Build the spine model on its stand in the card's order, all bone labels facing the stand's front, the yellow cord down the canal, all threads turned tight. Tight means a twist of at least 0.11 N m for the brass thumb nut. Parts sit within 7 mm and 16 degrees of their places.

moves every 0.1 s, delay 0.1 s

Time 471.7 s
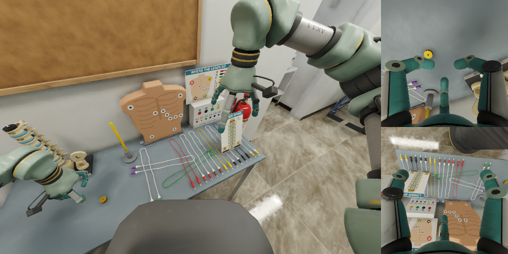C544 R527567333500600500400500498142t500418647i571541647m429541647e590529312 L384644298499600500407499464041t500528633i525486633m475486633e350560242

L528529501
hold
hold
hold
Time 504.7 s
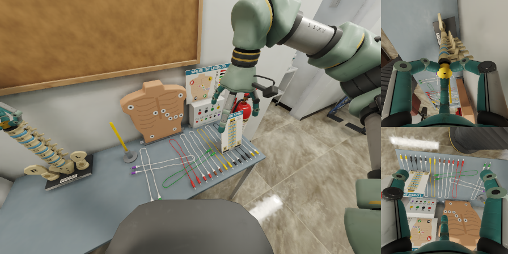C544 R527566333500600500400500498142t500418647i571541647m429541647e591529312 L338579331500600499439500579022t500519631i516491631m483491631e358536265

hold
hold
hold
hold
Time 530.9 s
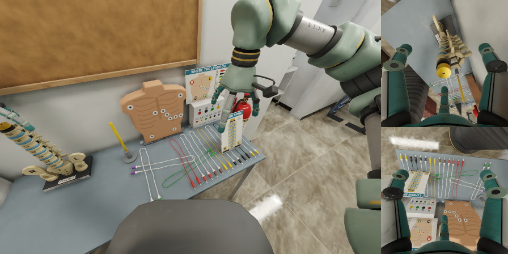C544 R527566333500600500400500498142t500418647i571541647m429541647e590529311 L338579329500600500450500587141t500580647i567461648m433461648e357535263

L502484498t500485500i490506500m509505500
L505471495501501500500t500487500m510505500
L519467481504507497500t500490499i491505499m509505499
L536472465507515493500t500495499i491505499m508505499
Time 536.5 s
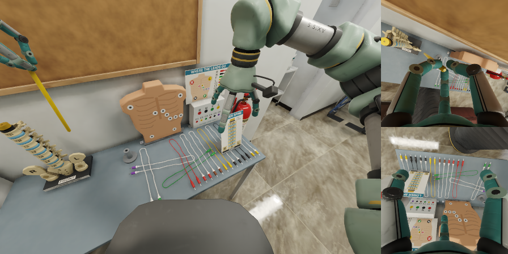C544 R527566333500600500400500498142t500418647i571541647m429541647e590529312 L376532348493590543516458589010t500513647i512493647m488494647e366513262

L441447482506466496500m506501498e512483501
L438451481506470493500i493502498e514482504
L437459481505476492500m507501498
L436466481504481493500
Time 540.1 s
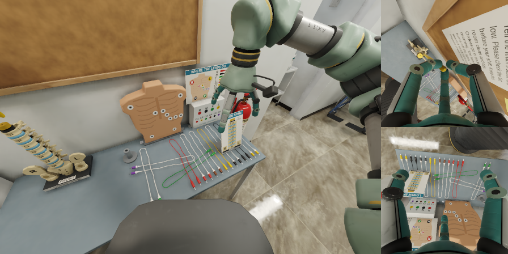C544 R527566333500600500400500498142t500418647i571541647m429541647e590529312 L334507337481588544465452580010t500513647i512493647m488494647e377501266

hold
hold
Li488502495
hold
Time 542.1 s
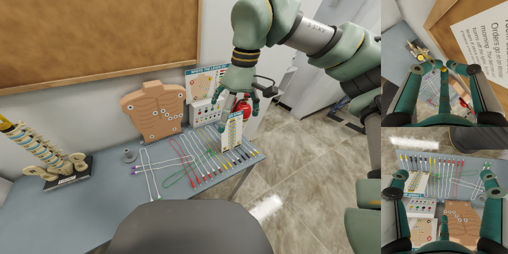C544 R527566333500600500400500498142t500418647i571541647m429541647e590529312 L335518336479586546466450579010t500513647i511494647m489494647e366511258

Li487501494
hold
hold
hold
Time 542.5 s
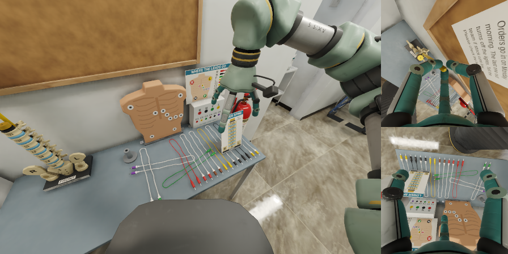C544 R527566333500600500400500498142t500418647i571541647m429541647e590529312 L335519336479586546466449579010t500513647i511494647m488494647e365512257

Lm514501494
hold
hold
hold
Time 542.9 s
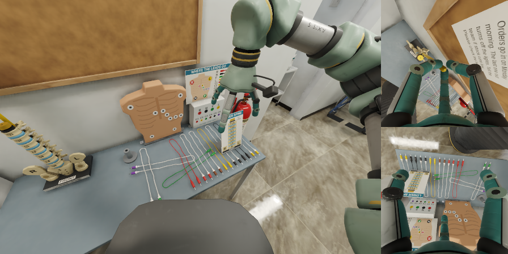C544 R527566333500600500400500498142t500418647i571541647m429541647e590529312 L335519336479586546466449579010t500513647i511494647m489493647e365512257

L501505499
L501512499501500499500
L501521499
L501529498
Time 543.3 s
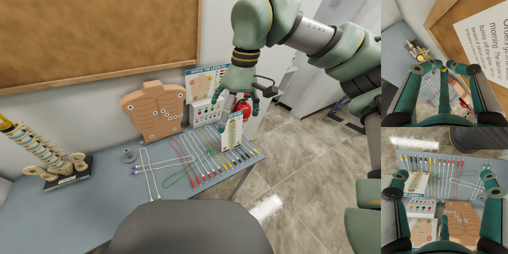C544 R527566333500600500400500498142t500418647i571541647m429541647e590529312 L335521336480586546465449579010t500513647i511494647m489493647e364513256

L501538498m514502493
L501546498
L502551498
L502554498
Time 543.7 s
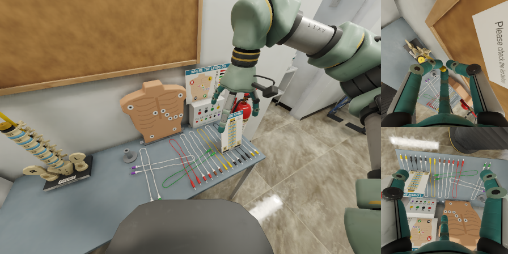C544 R527566333500600500400500498142t500418647i571541647m429541647e590529312 L335534336480586547465449579010t500513647i511494647m489494647e359522253

L502554498
L502555498
L502555498500500500500i486501493
L502555498
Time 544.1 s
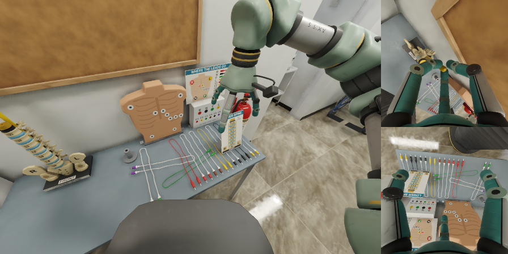C544 R527566333500600500400500498142t500418647i571541647m429541647e590529312 L335551336480586547465449579010t500513647i511493647m489494647e353535249

L501554498
L501553498i486502494
L501546498
L502536498
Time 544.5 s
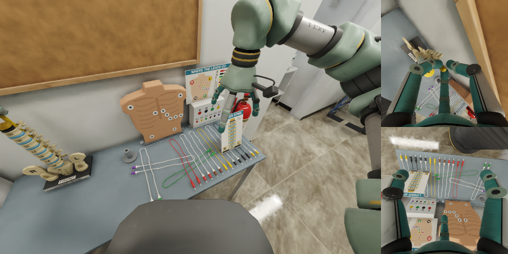C544 R527566333500600500400500498142t500418647i571541647m429541647e590529312 L335569336480586547465449579010t500513647i512493647m489494647e351546245

L502522499
hold
hold
Lm514502494
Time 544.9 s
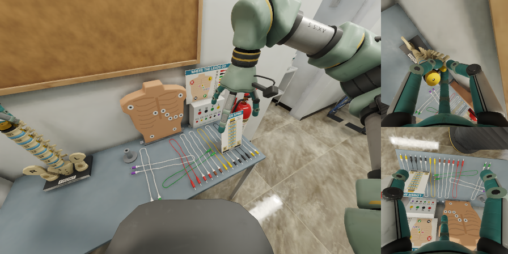C544 R527566333500600500400500498142t500418647i571541647m429541647e591529312 L335577336480586547465449579009t500513647i512494647m489494646e350551243

Li485502494
Li485502493
Lt500509500i493497495m506497495
Lt500517500i503491496m497491496
Li506489496m494489496
Li508490497m492490497
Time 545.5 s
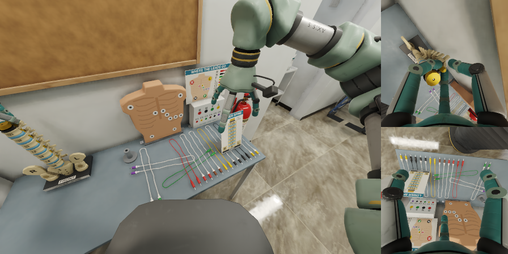C544 R527566333500600500400500498142t500418647i571541647m429541647e590529312 L335577336480586547465449579017t500520647i512491645m488491645e350551243

Li509494500m491494500
Lt500501500i509499503m491499503
Li507502504m493502504
hold
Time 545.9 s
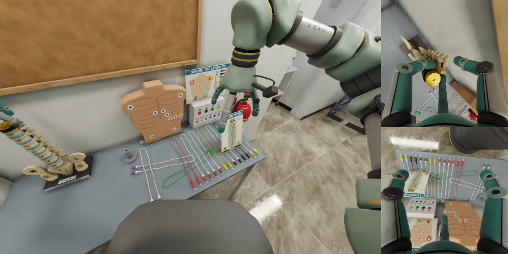C544 R527566333500600500400500498142t500418647i571541647m429541647e590529312 L335577336480586547465449579040t500530647i521482643m479482643e350551242

L502492495i502502502m498502502
L505483490
L508468483
L512453476
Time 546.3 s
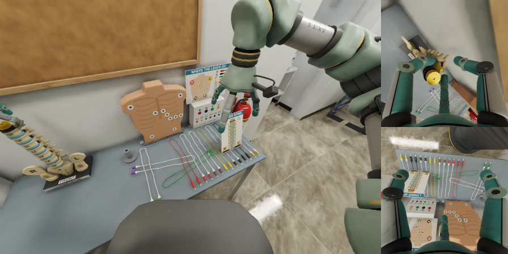C544 R527566333500600500400500498142t500418647i571541647m429541647e590529312 L335576335480586547465449579044t500530647i526485647m474485647e350551242

L518452465
L525466451
L531486439
L533502433
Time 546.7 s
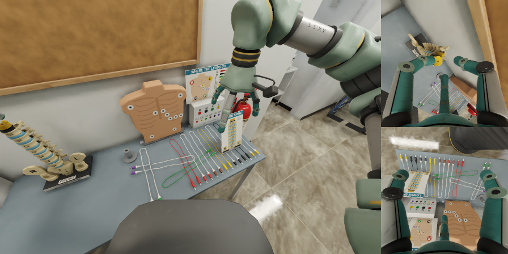C544 R527566333500600500400500498142t500418647i571541647m429541647e590529311 L340563326480586547465449579044t500530647i526485647m474485647e350551240

L534512431e500538463
L534517432e503533459
L531518438e505525457
L526515447e506518461
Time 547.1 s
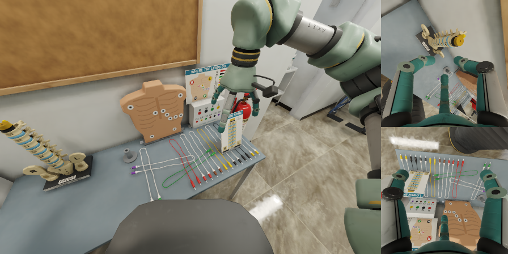C544 R527566333500600500400500498142t500418647i571541647m429541647e590529312 L350565306480586548465448578044t500530647i526485647m474485647e350563229

L519510461e505511470
L512506477
hold
hold
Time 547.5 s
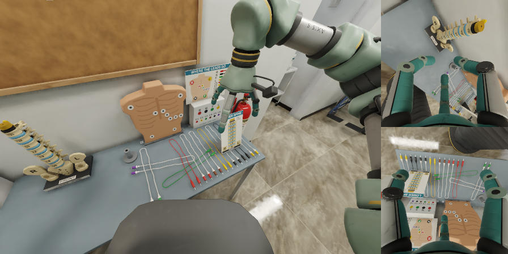C544 R527566333500600500400500498142t500418647i571541647m429541647e590529312 L356569292480586547465449578044t500530647i526485647m474485647e351568218

hold
hold
hold
hold
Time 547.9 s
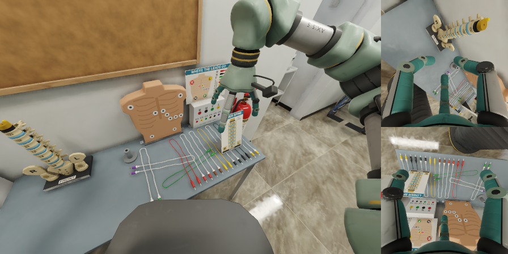C544 R527566333500600500400500498142t500418647i571541647m429541647e590529312 L357570291480586547465449579044t500530647i526485647m474485647e351568217

hold
hold
hold
hold
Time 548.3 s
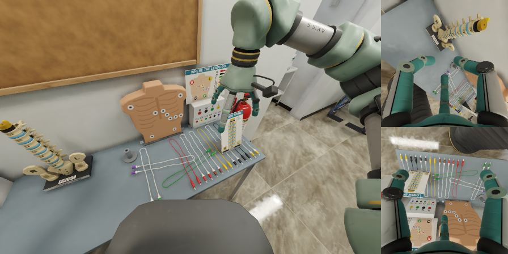C544 R527566333500600500400500498142t500418647i571541647m429541647e590529312 L357570291480586547465449579044t500530647i526485647m474485647e351568217

hold
hold
hold
hold
